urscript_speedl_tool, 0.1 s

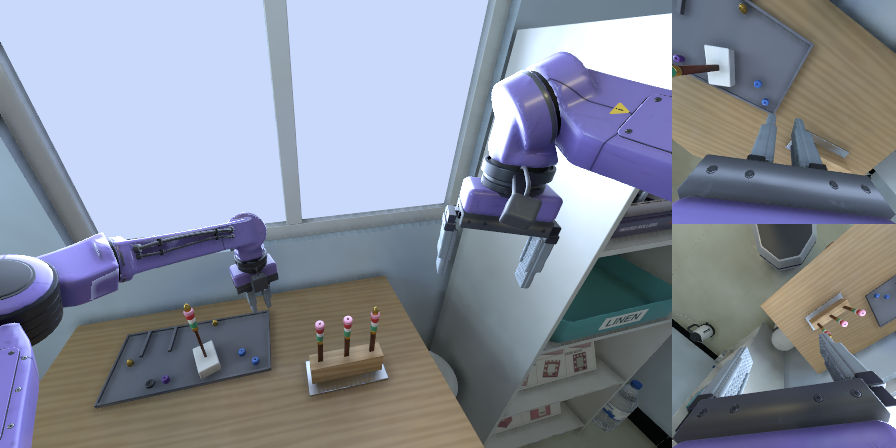R 202 251 301, 0 100 0, -97 0 25, 94. L -187 522 494, 1 100 0, 85 0 52, 24. Base. Camera 699, 0 51 86, 100 0 0

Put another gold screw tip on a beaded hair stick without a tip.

speedl(in_tool([0.000, 0.000, 0.000, 0.00, 0.00, 0.00]), a=5) # right
rq_move(0) # right
speedl(in_tool([0.128, -0.101, 0.044, 0.05, 0.03, -0.71]), a=5) # left
rq_move(190) # left
set_base([0.000, 0.000, 0.00])
